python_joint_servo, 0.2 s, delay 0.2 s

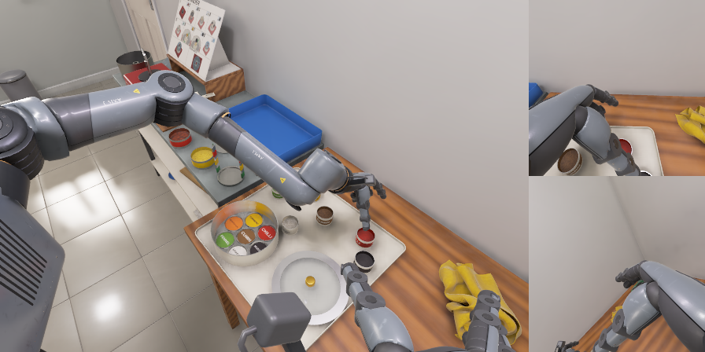R joints 28 66 -4 127 -128 61 -73, 563 -125 1260, 49 76 -43, 84 -55 -1, 96, tips 17 -13 122, 29 106 123, 6 107 125, -18 107 121. L joints 69 51 -90 81 37 -48 133, 752 189 949, 32 -39 -86, -68 -73 8, 71, tips 17 13 122, 29 -105 124, 6 -44 75, -13 -41 67. Torso joints 725. Base. Camera 411 -214 1543, 13 70 -70, 97 -23 -5
right.servo_j([0.494, 1.150, -0.061, 2.209, -2.236, 1.072, -1.270])
right.gripper.move(0.096)
right.move_thumb(0.017, -0.013, 0.122)
right.move_index(0.029, 0.106, 0.123)
right.move_middle(0.006, 0.107, 0.125)
right.move_ring(-0.018, 0.107, 0.121)
left.servo_j([1.200, 0.888, -1.574, 1.412, 0.649, -0.829, 2.317])
left.gripper.move(0.071)
left.move_thumb(0.017, 0.013, 0.122)
left.move_index(0.029, -0.105, 0.124)
left.move_middle(0.006, -0.044, 0.075)
left.move_ring(-0.013, -0.041, 0.067)
torso.move(0.725)
base.move(0.000, 0.000, 0.000)

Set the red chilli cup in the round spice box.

right.servo_j([0.495, 1.150, -0.062, 2.208, -2.236, 1.071, -1.271])
left.servo_j([1.183, 0.875, -1.574, 1.394, 0.632, -0.819, 2.322])
left.gripper.move(0.061)
left.move_thumb(0.017, 0.006, 0.124)
left.move_index(0.028, -0.096, 0.126)
